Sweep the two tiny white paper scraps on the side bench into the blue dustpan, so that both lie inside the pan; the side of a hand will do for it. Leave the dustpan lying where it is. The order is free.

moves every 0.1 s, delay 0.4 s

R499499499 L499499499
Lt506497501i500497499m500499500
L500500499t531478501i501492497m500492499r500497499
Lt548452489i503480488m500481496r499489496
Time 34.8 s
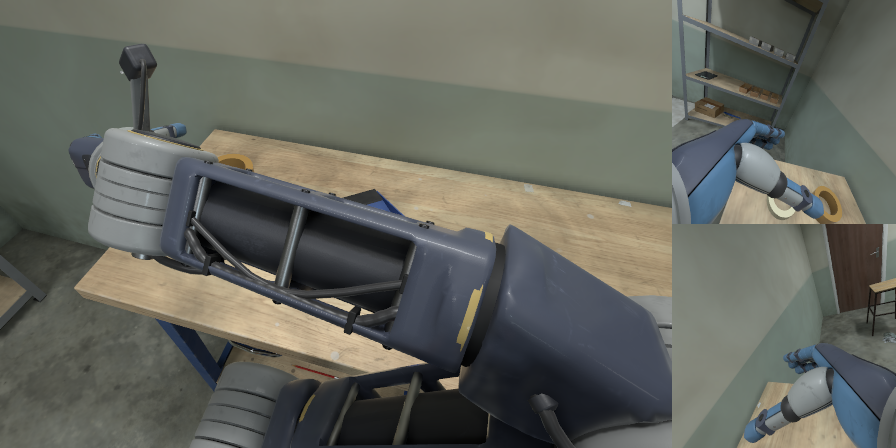C548 R614543316518536592595517475081t513490603i518589604m503590605r489590602e522531223 L443562339499537593599485507081t513510603i518411604m503411605r489410602e542550261

Lt541431472i504474481m500470487r497477488
Lt508427461i504477481m500472483r496475483
Lt488448470i502486487m500486490
Lm500492493r498490491
Lt488489493m500495495
Lt493495498i500497496
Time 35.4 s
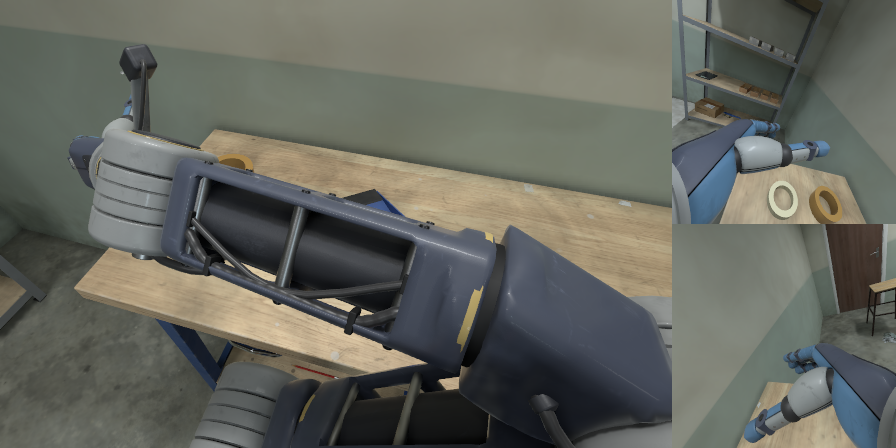C548 R614543316518536592595517475081t513490603i518589604m503590605r489590602e522531223 L443562339499538593599485507069t554479600i520398598m503396603r489402600e542550261

Rt506503501i500503499m500501500 Li500498498r500499499
Rt531522501i501508497m500508499r500503499 Lr500499498
Rt548548489i503520488m500521494r499511496 Lt501501500i500498498
Rt541569472i504526481m500528489r497523487 Lt500500499i500499498
Rt508574461i504523481m500525486r496525483 Lt500499500r500499499
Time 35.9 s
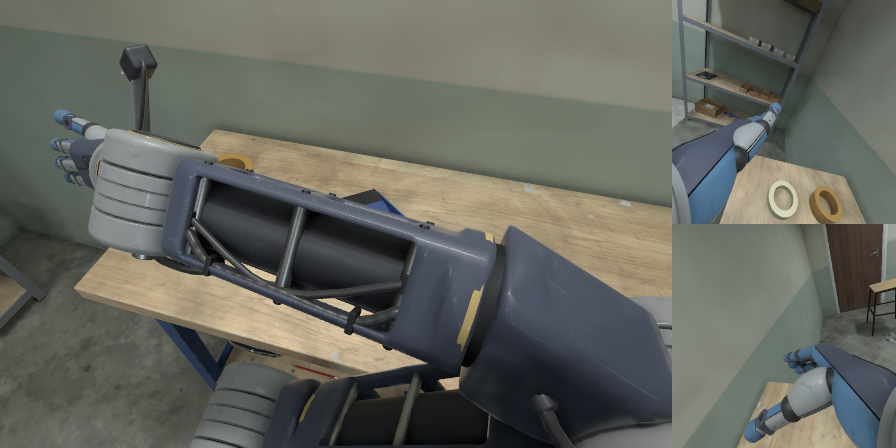C548 R614543316518536592595517475081t513490603i518589604m503590605r489590602e522531223 L443562339499538593599485507025t549414563i522380583m503371586r485378582e542550261

Rt488552469i502514487m500517487
Rt482526485m501509491 Li500499498
Rm501505495r500504497 Lt496499500i500499499r500499498
Rt493504499i500503496r500503498 Lt494498500i501498498
Ri500502498m500501499r500502498 L500503502497503501500t499499500
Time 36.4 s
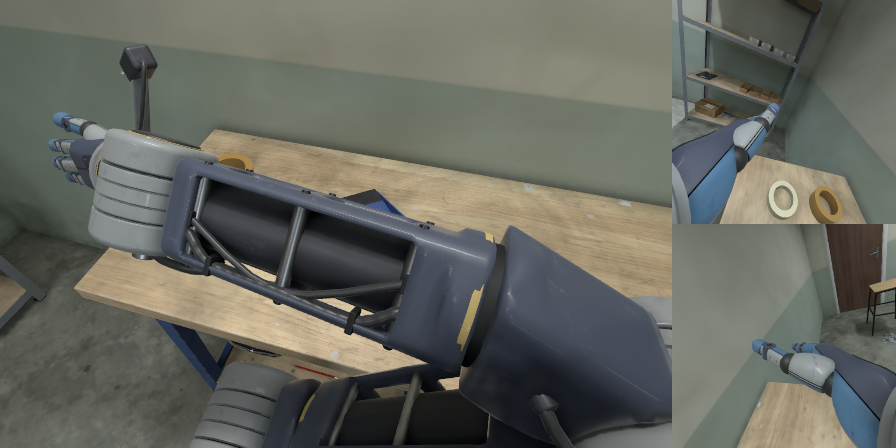C548 R614543316518536592595517475044t568559578i521613589m503619595r487612591e522531223 L443562339499538593599485507025t547413562i522380582m503371585r485379583e542550261

L502508506491509502500i500498497r500499499
Rt499501499i500502498r500502498 L503512509488512503500t503501500r500498498
Ri500501498r500502497 L503513509488513504500r500499498
R501502504498499499500 L504513509488514504500t501500500i500499499r500498498e484486501
R502505513493497498500 L505512508488514504500t499500500r500500499e487488508
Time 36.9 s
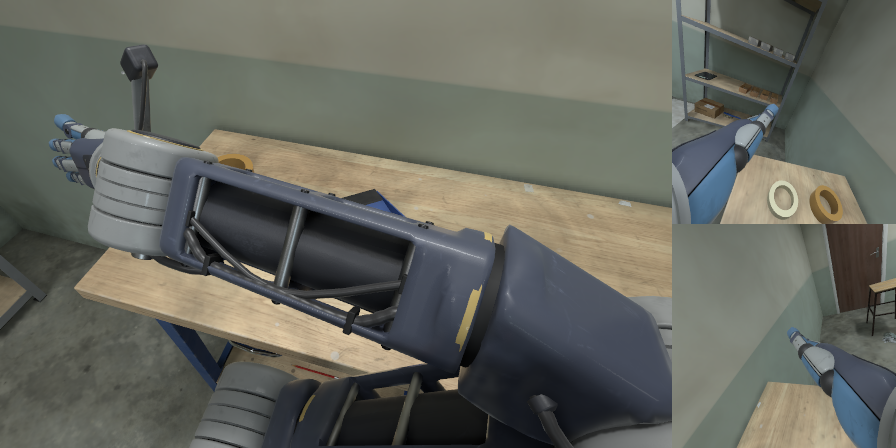C548 R614543316518536592595517475025t548586563i522620582m504629586r485622582e522531223 L443563339500539592599486506025t545412562i523379581m503371585r485379583e541550261

R502507519490495497500i500501498 L505512508488514504500e490490512
R502507520490495496500i500501499r499502498 L505512508488514504500i501499498r500501501e489490511
R502508519491495496500i501502498 L505512507489515504500e490491513
R502509519491494497500r500502497 L506511506490515504500i500499499e488491509
R502510520490494497500i500502497 L507511505490515504500e488491508
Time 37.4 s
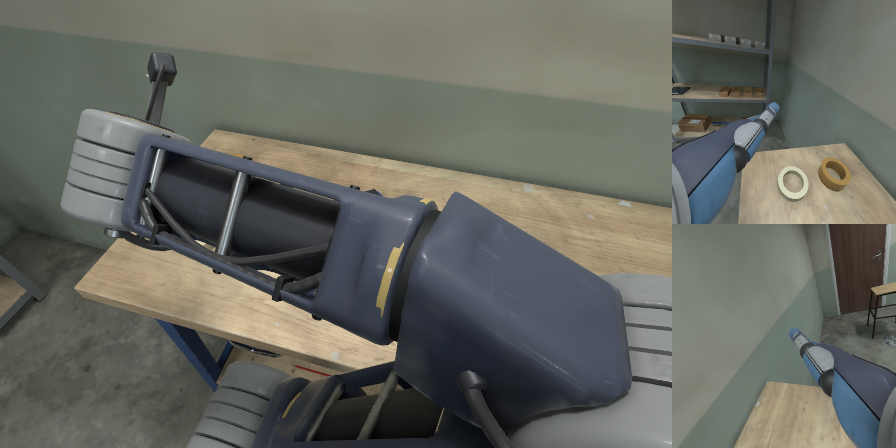C548 R615545318517540590596514476024t547587563i522620583m504629586r486620584e523530225 L446570344518559578598492484026t548413562i522379581m503371585r485378581e533542260

R502511520490494497500i500501498 L507511505490516504500t501500500e489492510
R501511519491494497500r500501499 L506511505491516504500e487491508
R501512519491494497500i500501498r500502498 L507511504491516504500e484491503
R502513519491494497500i500501499 L507511504491516504500t499500500
R502513519491494497500r500502498 L507511504492516503500
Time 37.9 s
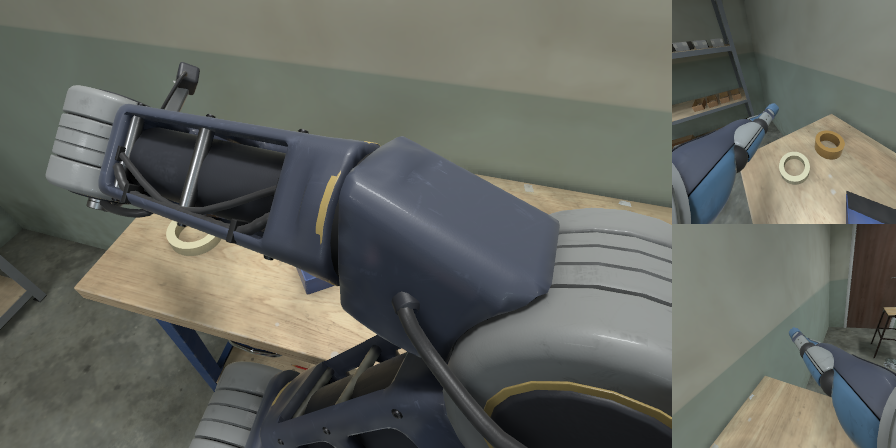C548 R616550329511555583599504484025t547587563i523621581m504629586r485621583e531526233 L450578348532576557591493459025t546413562i522379581m503371585r485378582e527537266

R501514519491493498500 L507511503493516503500
R501515519491493498500i500502498 L507511502493516504500
R501515519491493498500 L507510502493517504500
R501516518491492498500 L507511502493517504500
R501516518492492498500 L507511502493517503500e483493506
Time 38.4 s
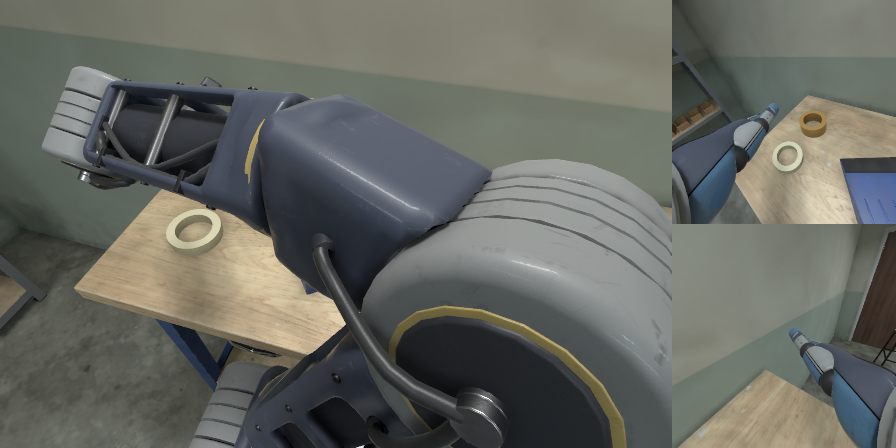C548 R617558340505568573600497496025t547587563i522620582m504629586r486622582e538524242 L454584350540586532575490435026t546413562i522378580m503371585r485378582e518532268

R500517518492492498500 L507511502493517503500
R500518517492492498500 L507511501494517503500
R500519517492492499500 L507511500495518503500
R500519517492492499500 L507511500495518503500
R500519517493492499500 L507511500495517503500
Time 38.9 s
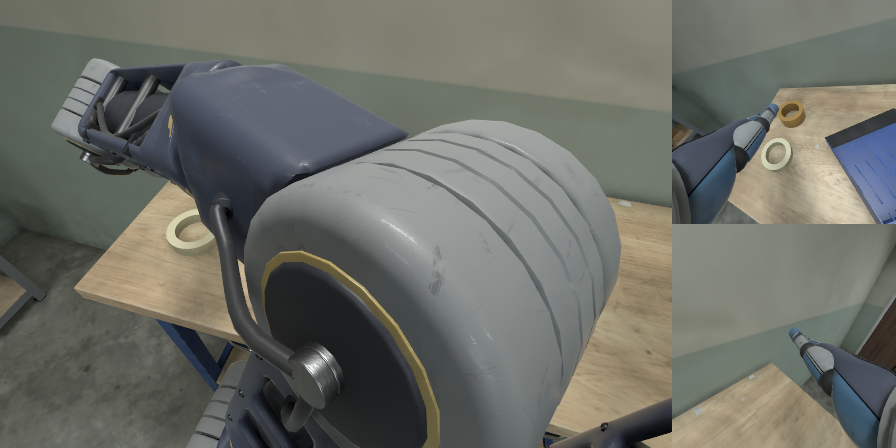C548 R617566349499579561599494509025t547587563i522621581m504629586r486622582e544522253 L458590350540591510555485418026t546413562i522378580m503371585r485378582e508528269

R499520517493491499500 L507511500495518502500
R499521516493491499500 L507512500495518502500
R499521516493491500500 L507512500495518502500
R499522516493491500500 L506511499496518502500
R498522515494490500500 L506512499496518501500
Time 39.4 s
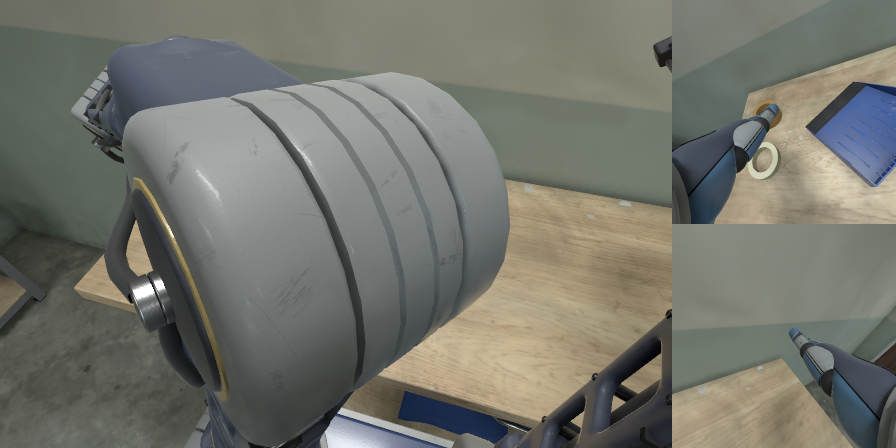C548 R617578360492588547596494527025t547587563i522621581m504629586r486622582e549523265 L462597351533593485523477406026t546413562i522378580m503371585r485378582e498525271

R498522514494490500500 L507513499496518501500
R497523514494490500500 L507513499496518501500
R497524515494490500500 L506513499497518501500
R497523514495490501500 L506514499497518501500
R497524513495490501500 L507514499497519500500
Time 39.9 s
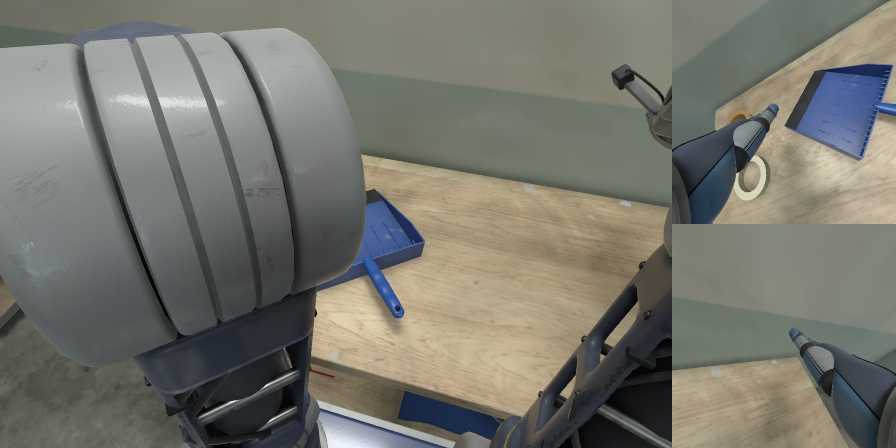C548 R616591369486594532590498544025t547587563i522621581m504629586r486622582e554526277 L465604350521592468491469405026t546413562i522378580m503371585r485378582e487523276

R496524513495490501500 L507514498497519500500
R495525513496489501500 L506515498497518500500
R496525513496489501500 L506516498497518500500
R495526512496489502500 L506516499497518499500
R494526512497489502500 L506517499497518499500e475506518
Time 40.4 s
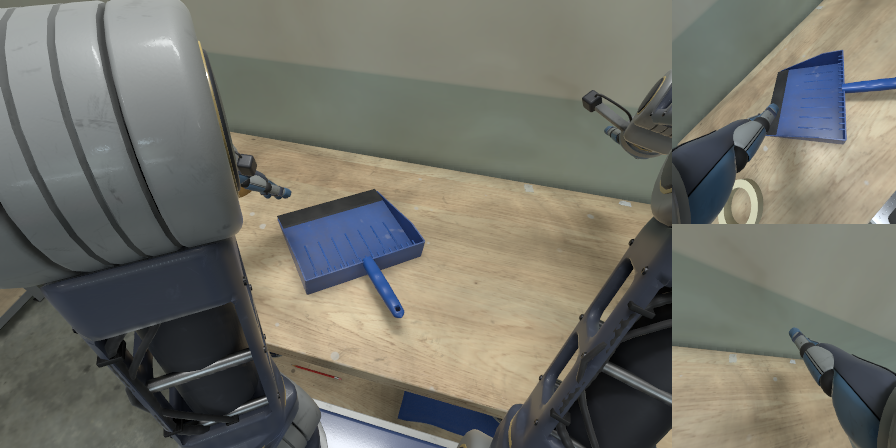C548 R615604377480596519580505560025t547587563i522621581m504629586r486622582e562530287 L469612350507590456460462416026t546413562i522378580m503371585r485378582e476523282

R495525511498489502500 L506517498498519499500
R494525511498489502500 L506517498498518498500
R494526510498489502500 L507518498497518498500
R493526510498489503500 L506519498497519498500
R493526510499489503500 L506520498498518498500
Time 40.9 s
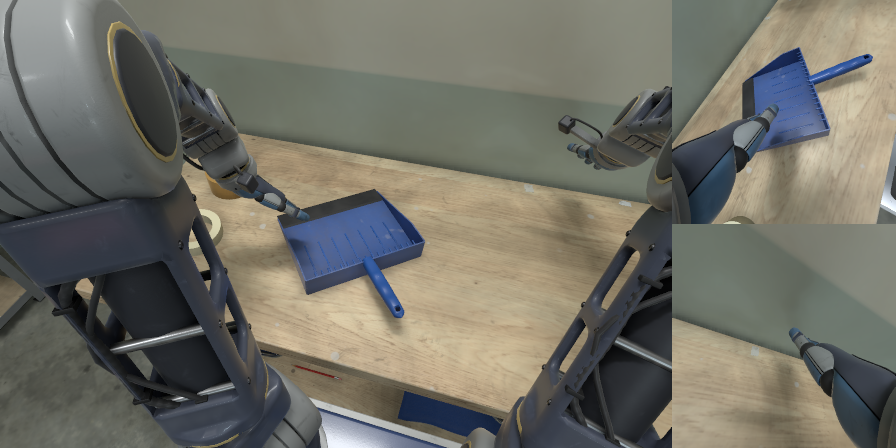C548 R612619383475597506565512575025t547587563i522621581m504629586r486622582e571537296 L472621349491587452434458437026t546413562i522378580m503371585r485378582e464525291

R495519507500492502500 L505515498499513498500
R498508502 L502506499499506499500
R499500500 L500500499
L500499499
hold
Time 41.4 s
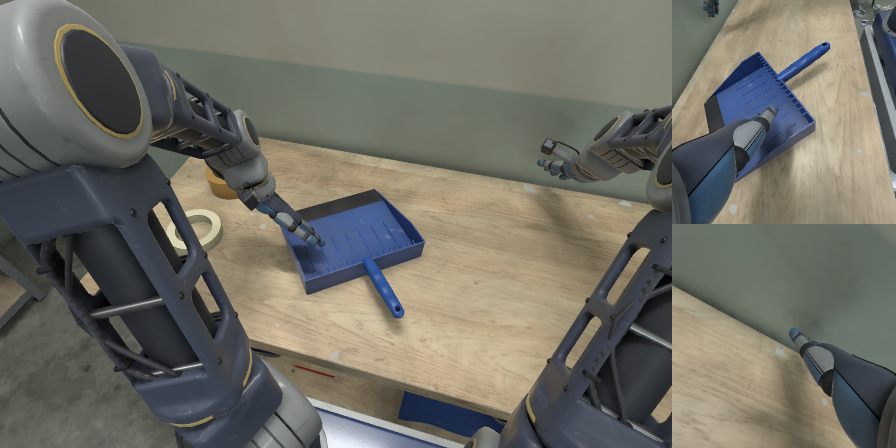C548 R609633389470595497548518586025t547587563i522621581m504629586r486622582e581546303 L475632349477585453416459466026t546413562i522378580m503371585r485378582e454530302

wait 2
R499498498 L499498498
hold
R500498499
hold
R500499499
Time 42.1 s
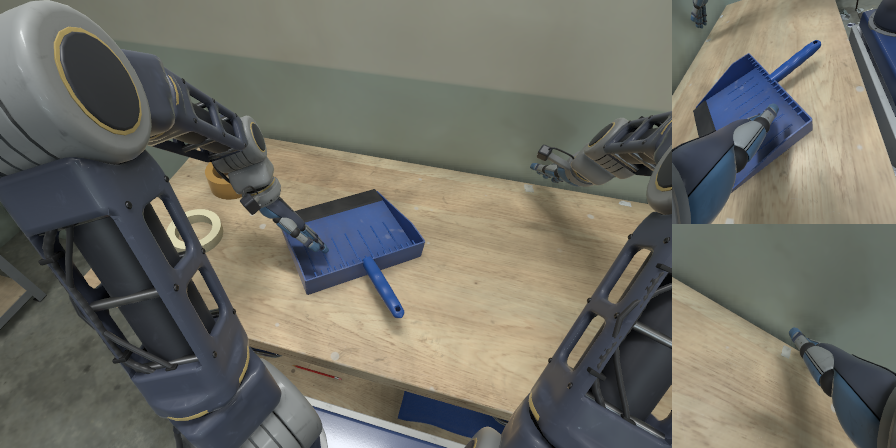C548 R608635390470595496545518587025t547587563i522621581m504629586r486622582e582547304 L475633349476585453414459471026t546413562i522378580m503371585r485378582e452532304

L500500499
L500502499
L500504499
L500505499
L500505499
L499504499
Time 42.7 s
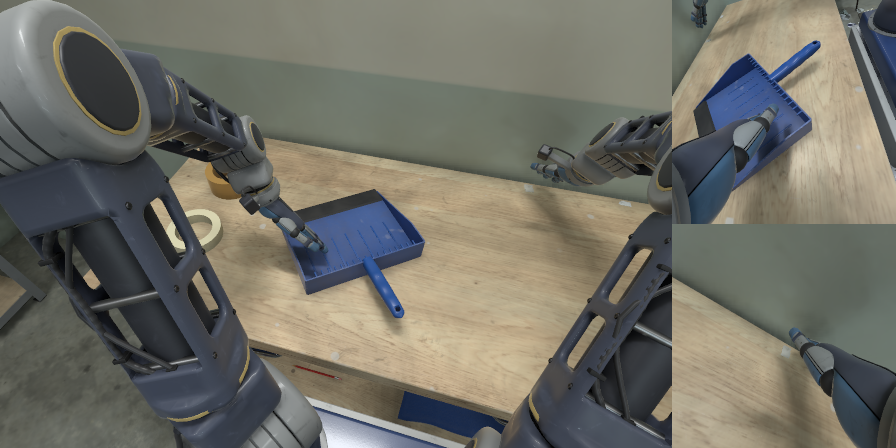C548 R608635390470595496545518587025t547587563i522621581m504629586r486622582e582547304 L475633348476585453414459470026t546413562i522378580m503371585r485378582e453531304

L499504499
L500505499
L500505499
L500505499
L500505499
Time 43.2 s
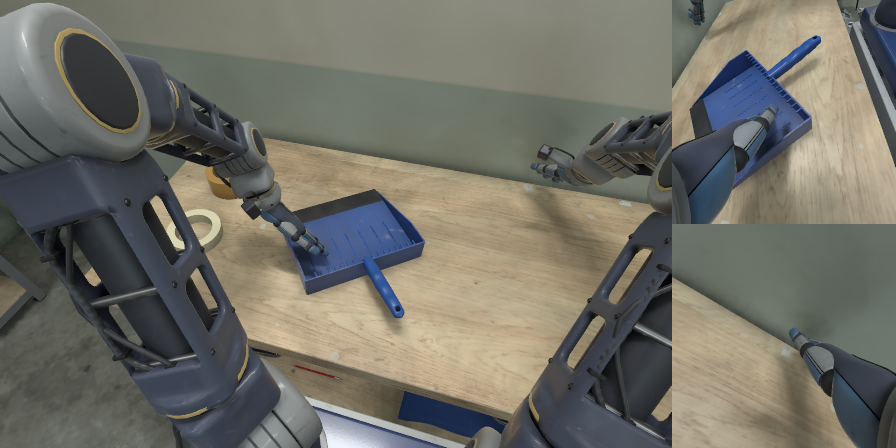C548 R608635390470595496545518587025t547587563i522621581m504629586r486622582e582547304 L475636348476585453414459470026t546413562i522378580m503371585r485378582e451532306

L500505499
L500499499m500501501
hold
hold
hold
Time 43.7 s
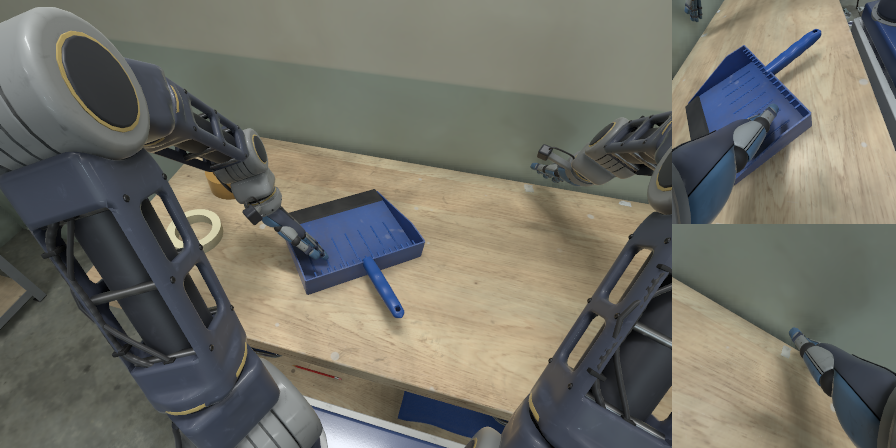C548 R608635390470595496545518587025t547587563i522621581m504629586r486622582e582547304 L475639348476585453414459470026t546413562i522378580m503371585r485378582e450534308

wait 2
L499500499
L499504499
L500507499
hold
Lm497502502r497502502
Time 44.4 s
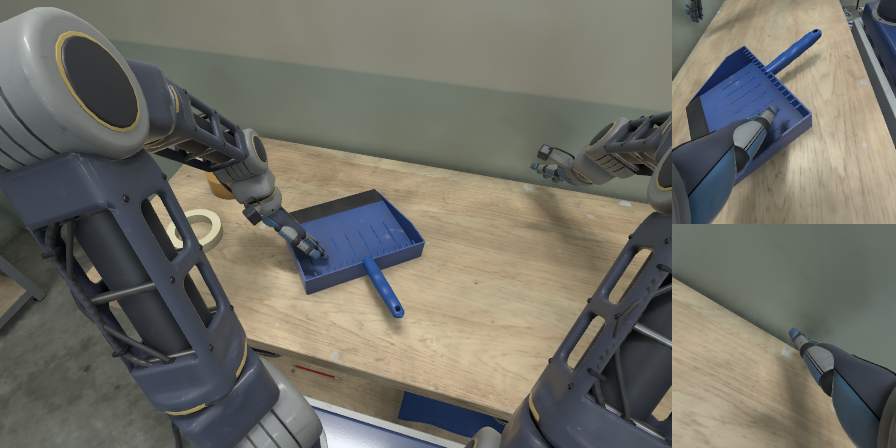C548 R608635390470595496545518587025t547587563i522621581m504629586r486622582e582547304 L475639349476585454414459470026t546413562i522378580m504371585r485378582e450534307

Lm496502503
Lr496503503
R500501501 Lm496503503
R499513508 Lm495502502r495503503
R498524514 Lr495503503
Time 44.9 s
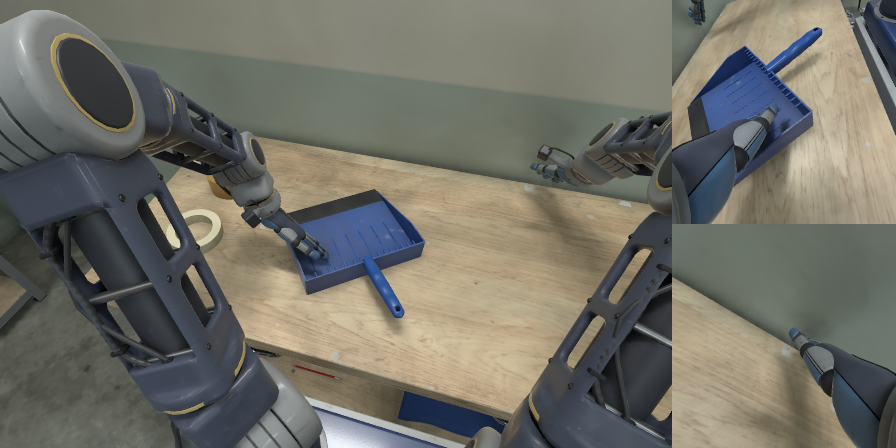C548 R608635390470595496545518587025t547587563i522621581m504629586r486622582e582547304 L475640349478586455413462470026t546413562i522378580m506370584r488377580e449534308

R498524511 L499503498m495503504r495503504
R498517504
R491509502 Lm494503504r494504504
R482504503 Lr494503503
R476501499500502500500 Lm495505505
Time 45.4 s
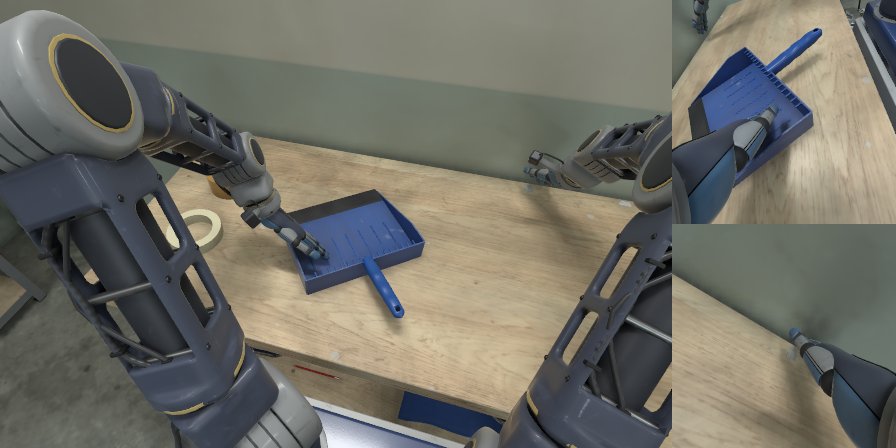C548 R607642394470595496545518587025t547587563i522621581m504629586r486622582e583551308 L475640349478587455412462470026t546413562i522378580m505370584r487377580e449534308

R474500494499505501500r499499500 Lm495506506r494504504
R473500495499511502500 Lm495505505
R473500499499516501500m500498503 Lm494503503r494504504
R473500502498518501500 Lm495503502r494504504
R473500503498518502500r500499501
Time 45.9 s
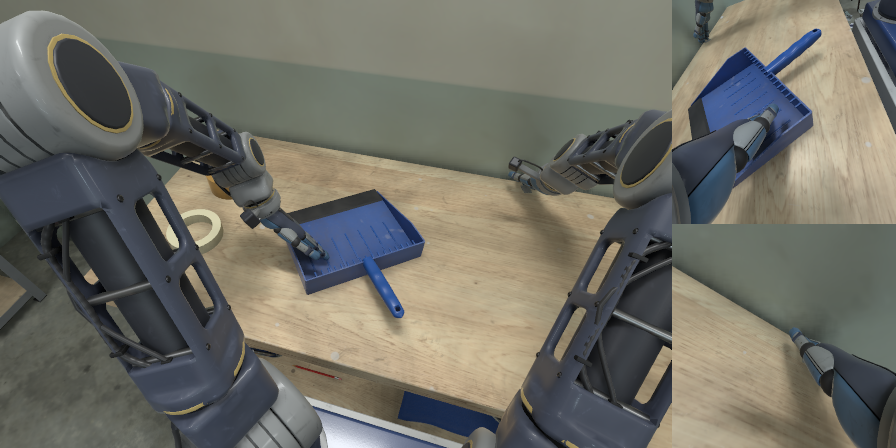C548 R600646395470595497547517586026t547587563i522621581m504630584r486623581e581552311 L475640349478587455412463470026t546413562i522378580m504370585r486377581e449534308

R474500505499518502500r500499500 Lm495503503
R474500507499519502500m499498502r500499500 Lm495504504r494505505
R474500509499519502500r499499499
R474500511499519502500m499498502r499499500
R474500513499519502500m499497503r499500498
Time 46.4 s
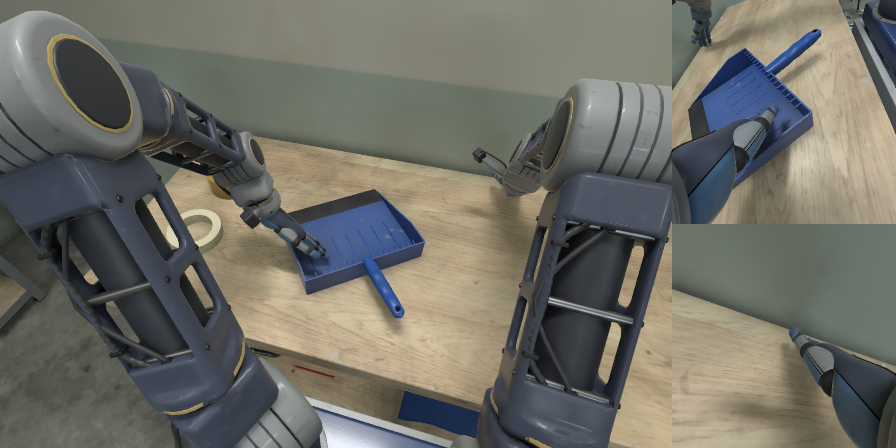C548 R587645396469595505568519571026t547587563i522621581m504630584r485622582e561547315 L476640349478587456412463470026t546413562i522378580m504371585r486378581e449534308

R472500514499518502500r499500497 Lm495504505
R463499515500512503500m500497503r499501496
R458498515500506504500r499501496
R472499509500503503500m500497504r500499499 Lr494506505
R490499503r500499502 Lm495504504
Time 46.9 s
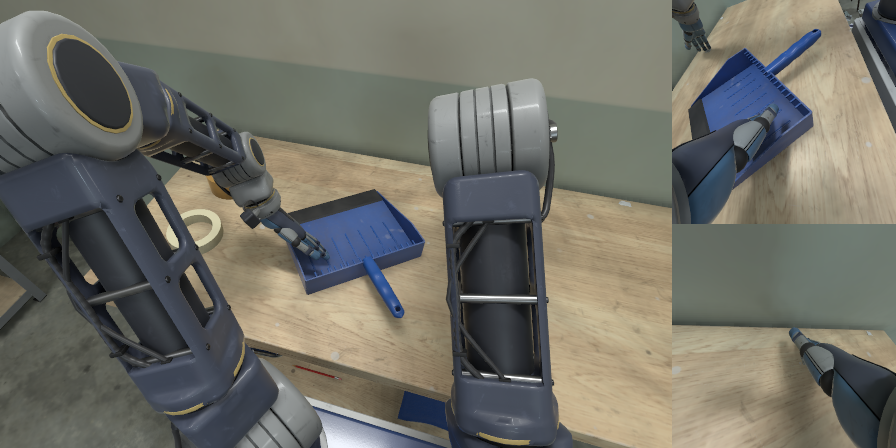C548 R573645403471594516589520540025t547587563i522621581m503629585r485622582e536551321 L476640349478587456412463470026t546413562i522378580m504371585r486378581e449534308

R498500500r501499503
Rr501499503 Lr494506506
Rm500497503r501499502 Lr494505505
Lm495504504r494506506
R494501500501500502500r500499502
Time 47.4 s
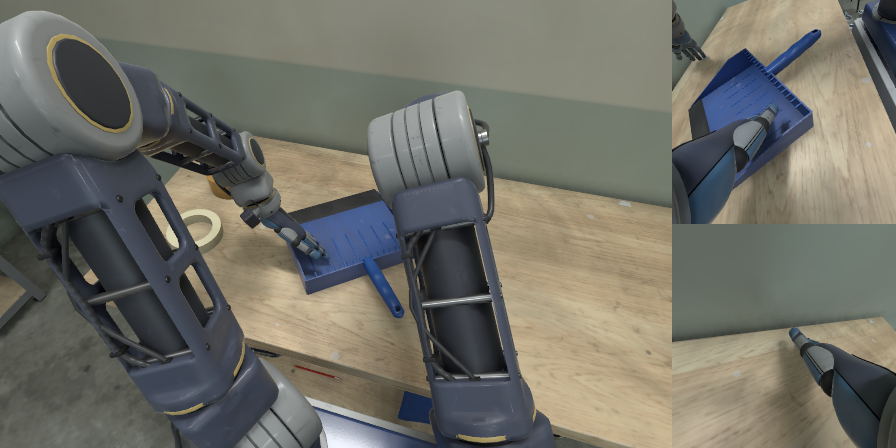C548 R560644408470593519592523532025t547587563i522621581m503629585r485622579e523556323 L476640349479587456412463470026t546413562i522378580m504371586r485378581e449534308

R478501504503500504500
R462500508505499505500r500499502
R453499511504499506500m500497504r500497503
R450498513501499507500r500497504
R449498513500499507500 Lr494506506
R448498513500500507500m499496504r500496505 Lm495504504
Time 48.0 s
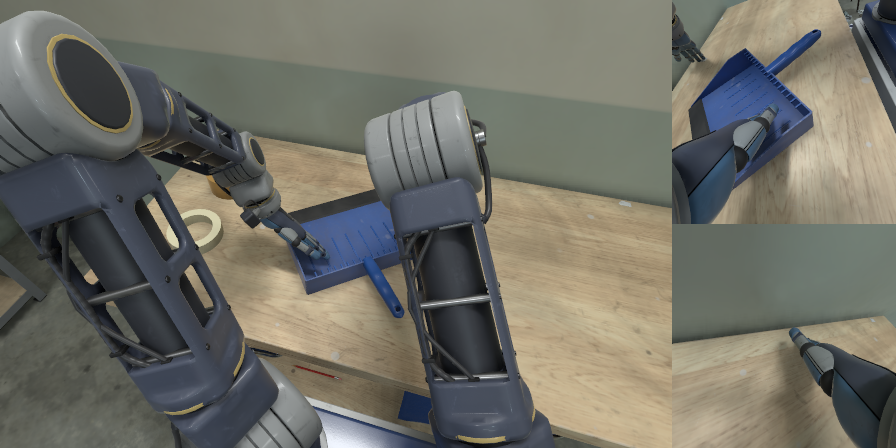C548 R557644409469592522592524532025t547587563i522621581m504629585r485624580e522556322 L476640349478587456412463470026t546413562i522378580m503371585r485378581e449534308

R447499513500500506500r500497504
R447500513500498505500r499496504
R447501510500493504500m498497502
R447501506500488503500r499496505
R446502504500484502500r499494506
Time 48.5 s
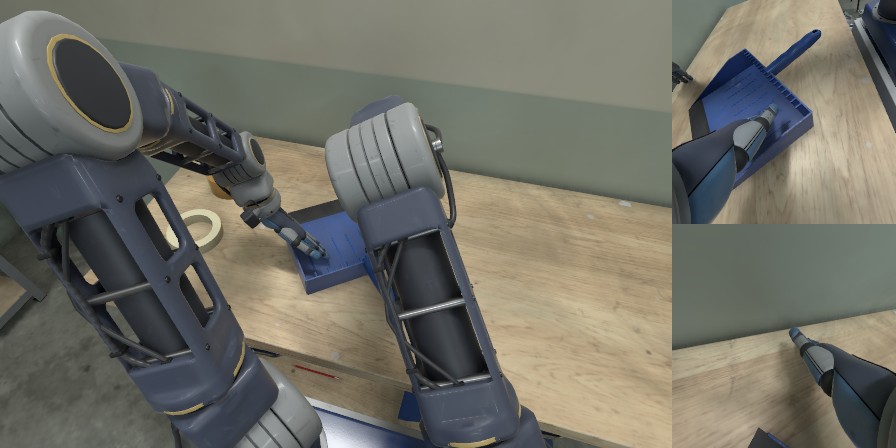C548 R531642416461589525589530534025t547587563i522621581m505629586r486624579e512559322 L476640349478587456412463470026t546413562i522378580m503371586r485378582e449534308

R449502502499482502500m499498502r500494507
R457502499499482502500m499499502r500495506 Lm496505504
R468503496500481502500r500494507
R480503493500480502500m499498503r500494507
R489503490499480502500r500493507 Lm496504504
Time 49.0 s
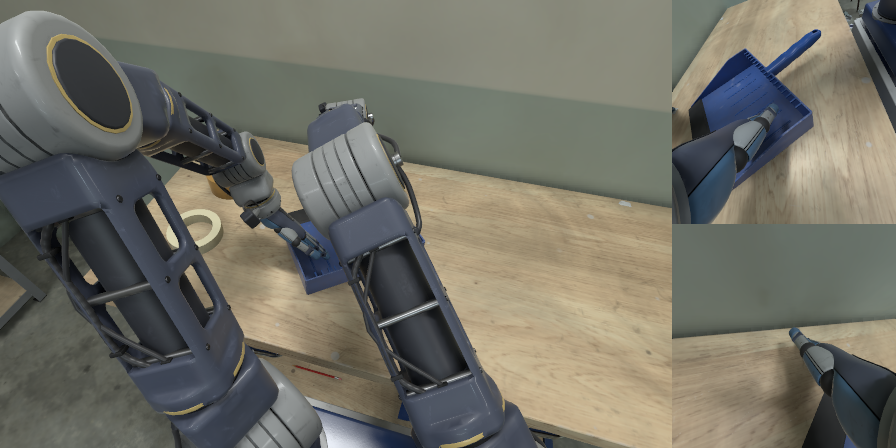C548 R504642421456588518582532547025t547587563i522621581m504628586r485623580e504565322 L476640349478587456412463470026t546413562i522378580m503371585r485378582e449534308

R493503488499481501500r500493507 Lm496503504
R494503487499481501500
R495504486499480501500m500498502 Lm496504505
R497504485499480501500
R498504484499481501500
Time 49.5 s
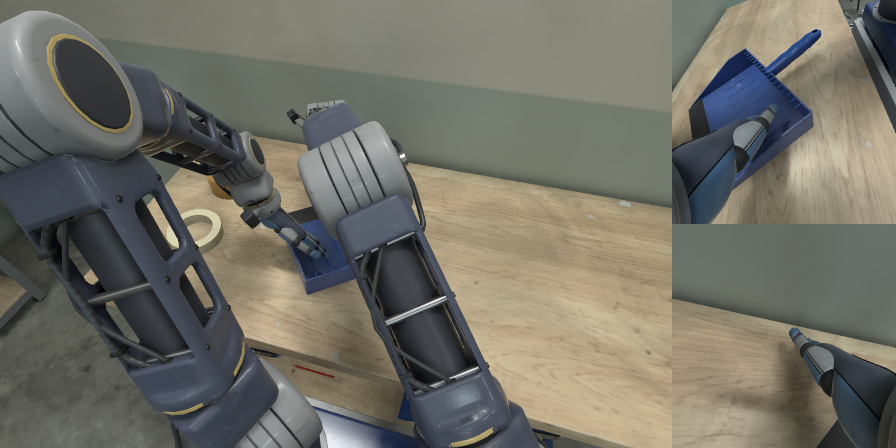C548 R490642420453588504565531570025t547587563i522621581m503629586r485623580e507563322 L476640349478587456412463470026t546413562i522378580m503372585r485378582e449534308

R499504485499481501500r499494506
R501503484498480501500m500499501 Lm497504504
R502503484498480501500
R504504484499481501500r499494507
R505504484499481501500
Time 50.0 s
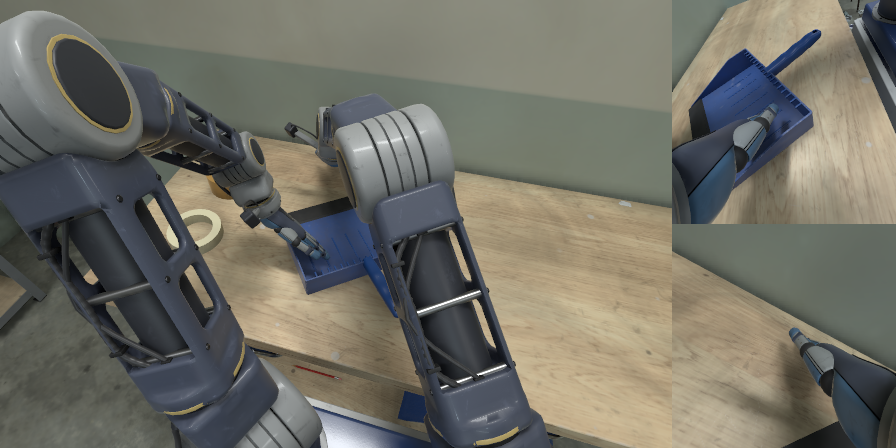C548 R488642412457590488535529589025t547587563i522621581m503628586r486622581e516558322 L476640349479587456412463470026t546413562i522378580m503371586r485378582e449534308

R506503484498480501500m500499501
R507503483498480500500
R508504481499481500500r499493506
R509501481499481500500
R511494489499481499500r498494505
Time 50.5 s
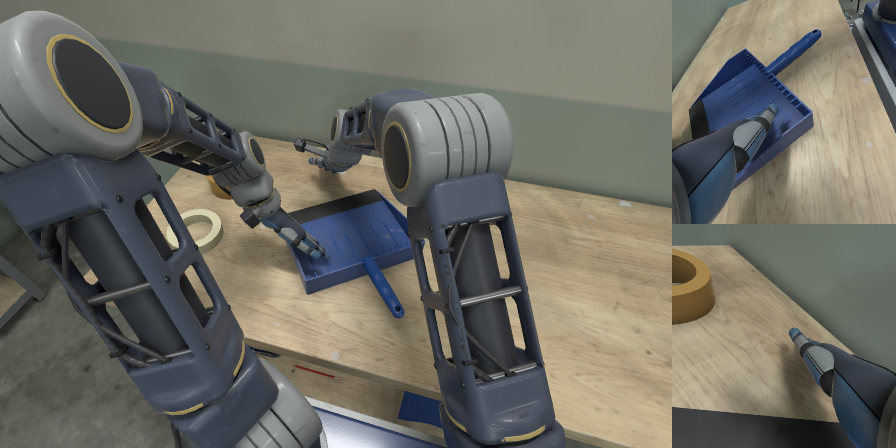C548 R490643405465590476502527596025t547587563i522621581m504628586r486621582e528554323 L476640349479587456412463470026t546413562i522378580m503371586r485378582e449534308

R513488499499482499500m499500501
R513487506500483498500m500501499r499499501
R513490510501483498500r500505496
R512494514501482498500r501506495
R511497515501484498500m500499500r501504496
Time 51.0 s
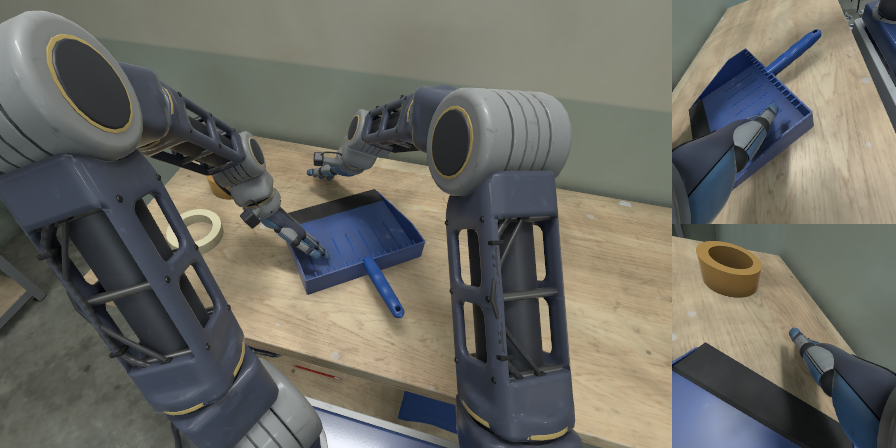C548 R495642397477591467469525592025t547587563i522621581m504628587r485617586e539553323 L476640349479587456412463470026t546413562i522378580m503371586r485378582e449534308

R506498509m500499500
Rm500503496 Lm498504504
R500499499500500500500
hold
R502500502501500500500
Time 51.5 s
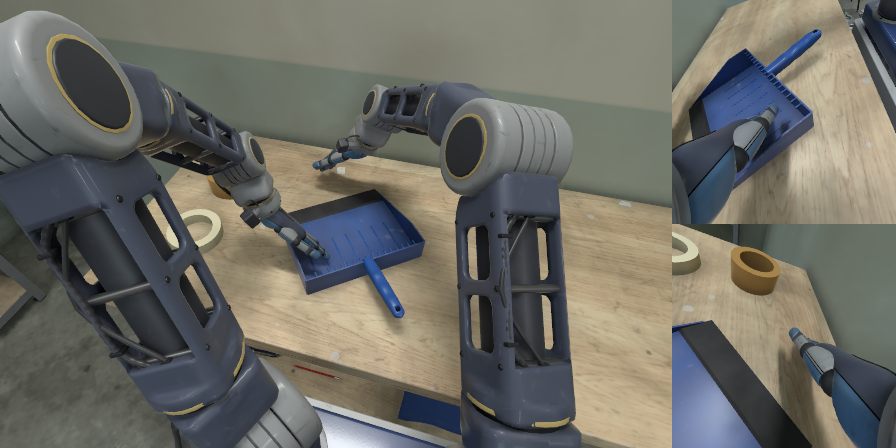C548 R502638403491592463443526578024t547587563i522621581m504626590r485621583e545560329 L476640349479587456412463470026t546413562i522378580m503371586r485378582e449534308

R508503513504502501500
R513506523506504501500
R516507527507505501500m500499500
R514508524506504501500m500503496
R508513513504502501500
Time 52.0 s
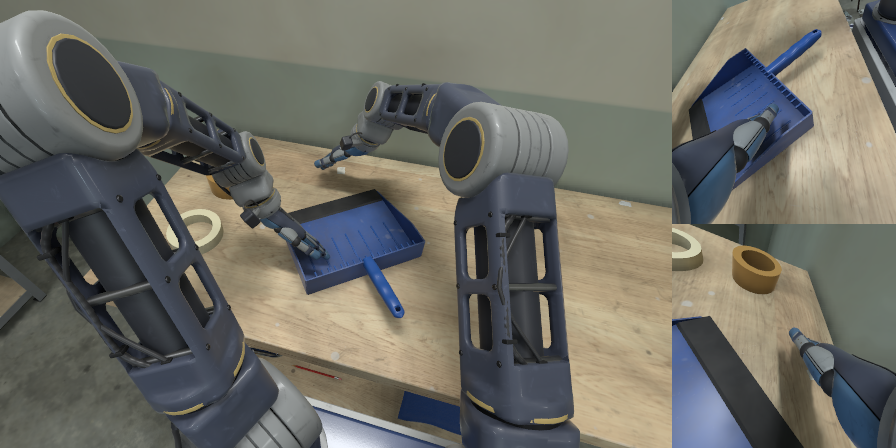C548 R504639405492593464442525577024t547587563i522621581m504626589r485622582e545561330 L476640349479587456412463470026t546413562i522378580m503371586r485378582e449534308

R502516501
R501511491m500503496 Lr494506505
R502505488
R501503491m499501499
R500502495m499497503
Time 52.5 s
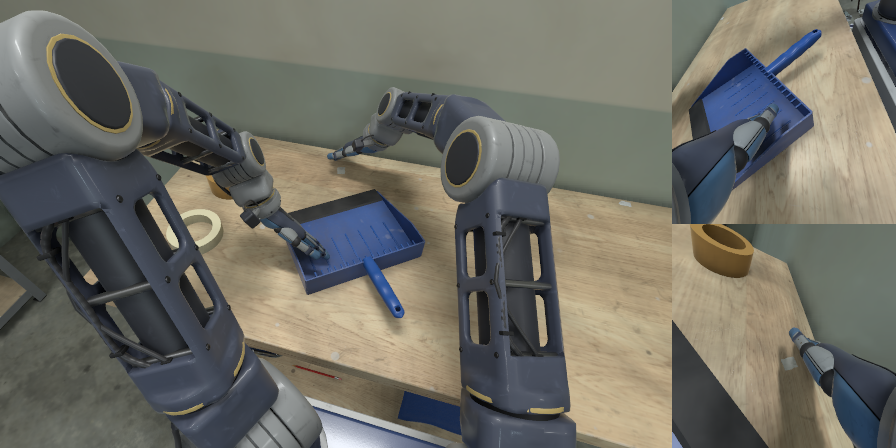C548 R510645416488596473446517583024t547587563i522621581m504626589r485622582e548568334 L476640349479587456412463470026t546413562i522378580m503371586r485378582e449534308

Rm499497502 Lr494507506
Rm499498501
R501501490r500498502 Lr494507507
R505501466499500498500
R508501444499500496500m500499501 Lm498503504
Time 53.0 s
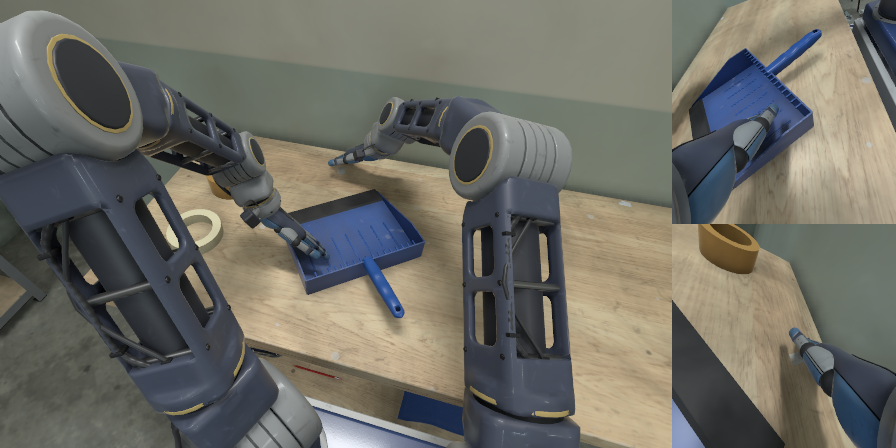C548 R510646414488596475446515583026t547587563i522621581m504630584r485623581e550566333 L476640349479587456412463470026t546413562i522378580m504371586r485378582e449534308

R510499430r500497503 Lr494506506
R513497420m500498502
R514495417m500498503r500497503 Lm498502503
R511497434498500501500m500497504r500497503 Lm498503503
R508502454498499503500m500498503r500497504
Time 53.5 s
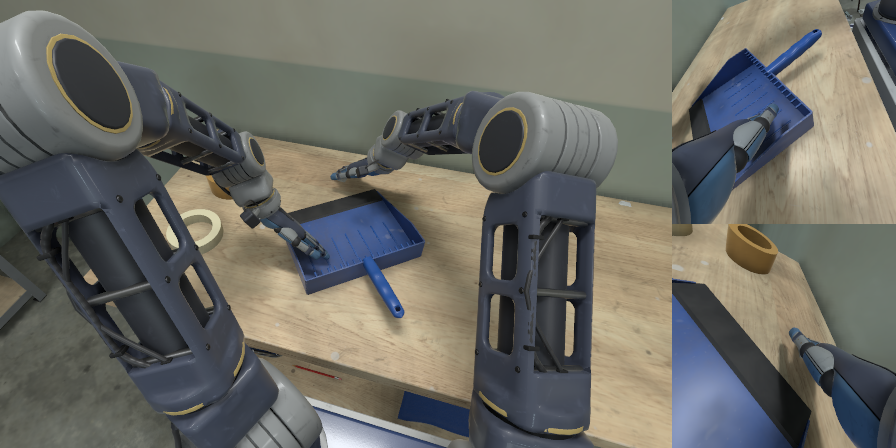C548 R512647401490596475447516583026t547587563i522621581m503630583r485623580e552556326 L476640349479587456412463470026t546413562i522378580m504371586r485378582e449534308

R505503468m500496505
R503498478498500501500m500498503
R500482496r500498503e489489487 Lm497502501
R498467511m500498503e481487487 Lr494506505
R497472511m499500500r500501499 Lm497502501
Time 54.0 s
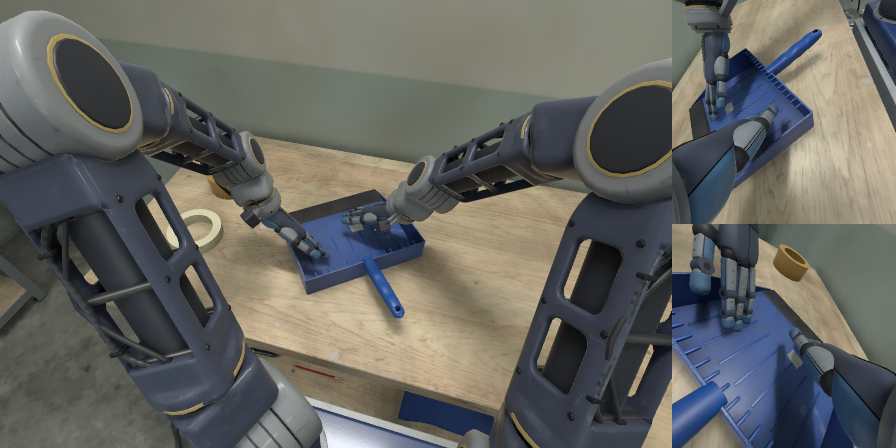C548 R518646365489596475446515583026t547587563i522621581m504630584r485622581e563540305 L476640349479587456412463470025t546413562i522378580m504372587r485379582e449534308

R499489504m500501499r500502498 Lm497502500
hold
Lm497502500
Rr500501498 Lm497504502
Lm498503502
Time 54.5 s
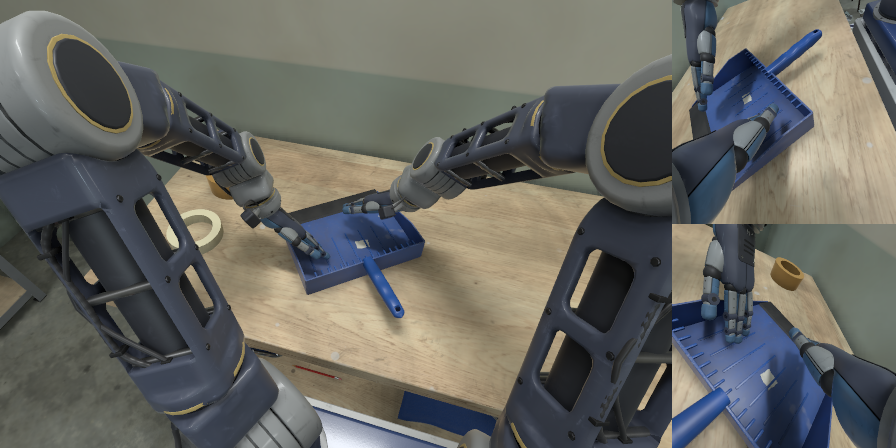C548 R518636365488596474446516583025t547587563i522621581m504628587r485620584e560535298 L476640349479587456412463470025t546413562i522378580m504372587r485379582e449534308

Lm498502501
R499500500r500501499 Lm498502502
Rr500501499 Lm498501501
Rr500501498 Lm499502503
Rr500502498
Lr494507507
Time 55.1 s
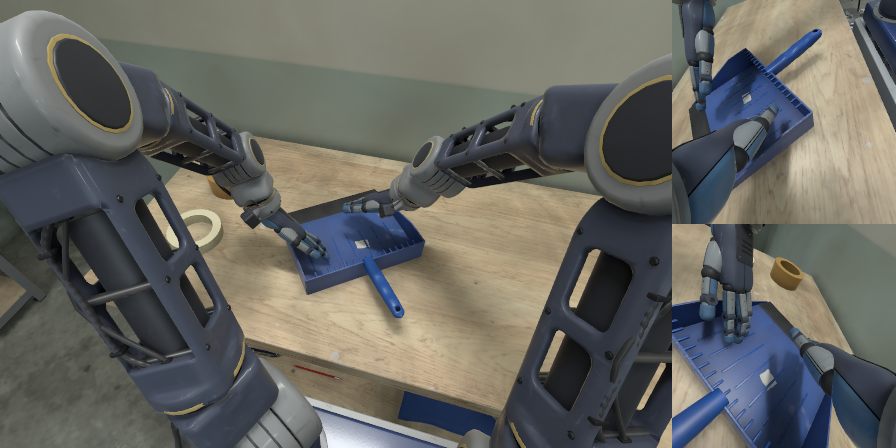C548 R518636365488596474446516583025t547587563i522621581m504629586r485621583e560535299 L476640349478587456412463470025t546413562i522378580m503372584r485378582e449534308

R512498498500502500500r500501498 Lm499503504
R532495498500507500500r500501498
R547493499500511500500 Lm499503504
R551493500500511500500r500502498
R551493500500511500500 Lm499503504
R551494500500511500500
R552494500500510500500r500501498 Lm499503504
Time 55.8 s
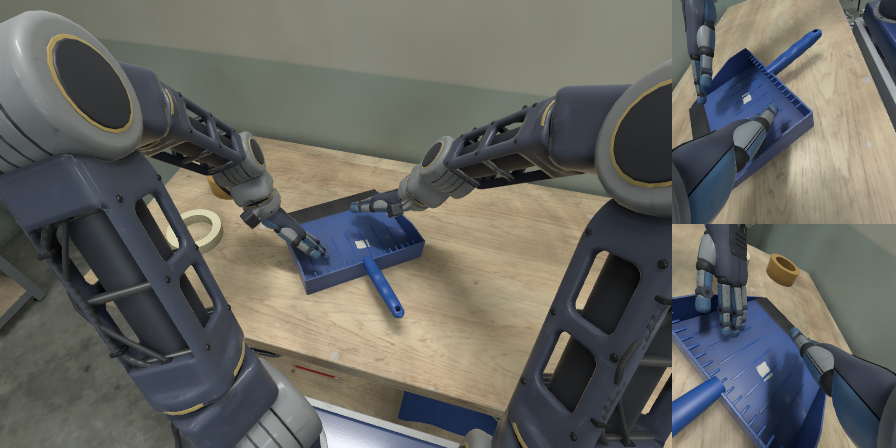C548 R524635365487596474450516585025t547587563i522621581m504629586r486621583e562534297 L476640349479587456412463470025t546413562i522378580m503372585r485378582e449534308

R552494500500510500500
R551495501500510500500 Lm499502503r494506506
R550496502500510499500r500501499
R551497502500510499500
R551497502500510500500 Lm498502502r494506505
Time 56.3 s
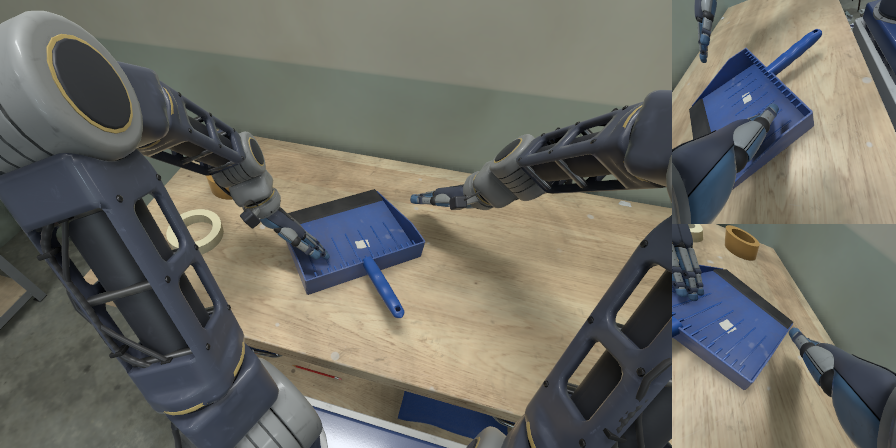C548 R552632366482596477469516594025t547587563i522621581m504629586r485622582e570533289 L476640349479587456412463470025t546413562i522378580m504372586r485378582e449534308

R551497502500510500500r499502498 Lr494505505
R550497502500510500500 Lr494506505
R551498502500510500500
R551499503500510500500
R550500504500510500500 Lm498502502
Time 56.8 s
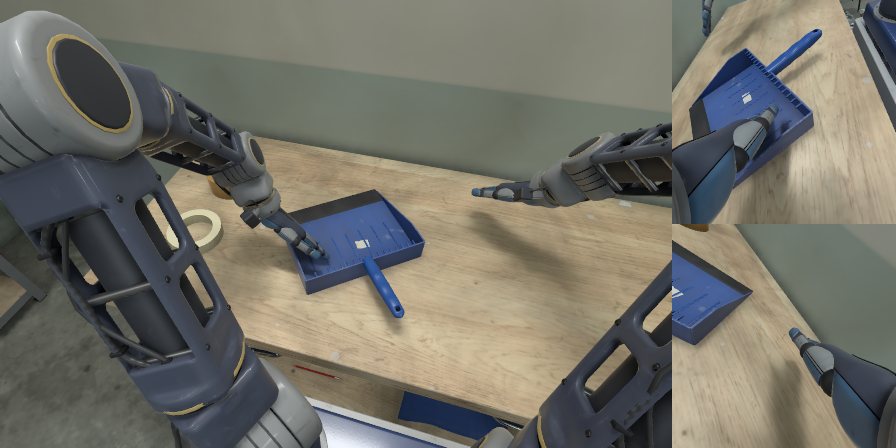C548 R580630367478596481487516598025t547587563i522621581m504629586r486622582e577535287 L476640349479587456412463470026t546413562i522378580m504371586r485378582e449534308

R550500504500510499500 Lr494506506
R551501504500510499500
R551502504501510500500
R550503504501511500500
R550503505500511500500
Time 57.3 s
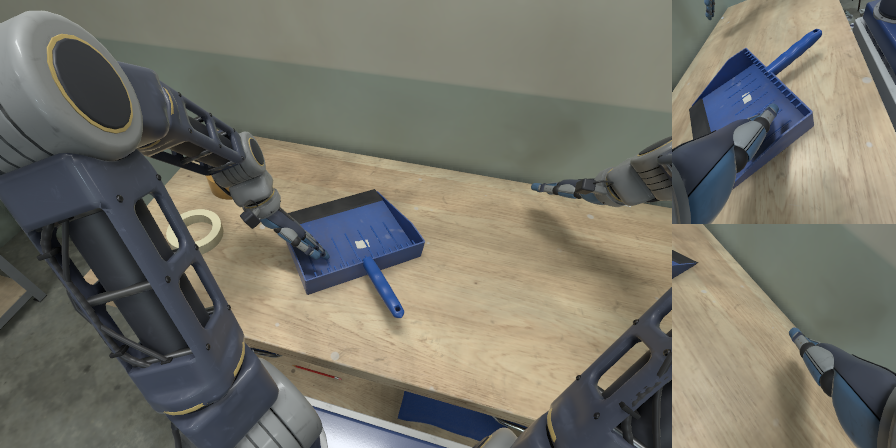C548 R607630369474595485505517598025t547587563i522621581m504629586r485622581e586541289 L475640349479587456412463470026t546413562i522378580m504371586r485378582e449534308

R549505506500511499500
R549507506500511499500
R549508506500512500500
R549510507501513500500
R537509506501510499500
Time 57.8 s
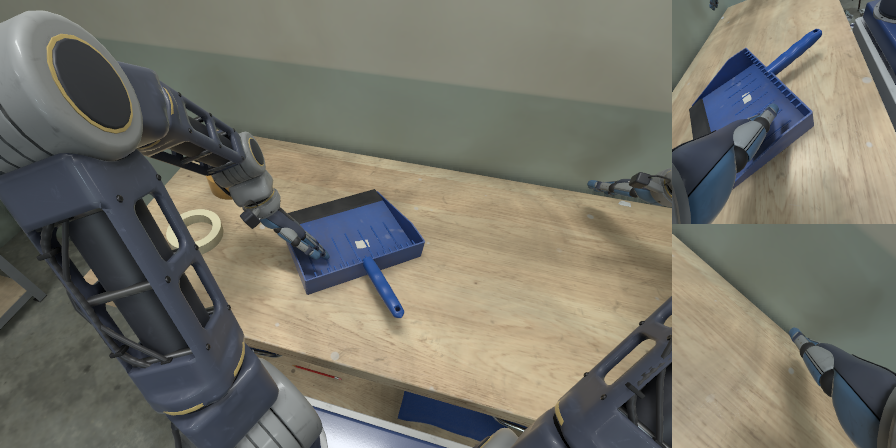C548 R635631372472595491525517595025t547587563i522621581m504629586r485622581e597551294 L475640349479587456412463470026t546413562i522378580m504371586r485378582e449534308

R517504502500505499500
hold
hold
hold
R496512506502500501500
